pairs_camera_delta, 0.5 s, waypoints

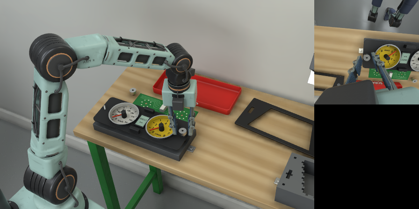R 80 73 1482, 9 71 70, -98 -5 18, 36. Base. Camera 1163, -9 -70 -70

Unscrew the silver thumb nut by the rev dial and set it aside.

position x=+0 y=+0 z=+0 rotation rx=+2.9 ry=+22.1 rz=+22.0 grip=-24 | base forward=+0 left=+0 turn_left=+0.0
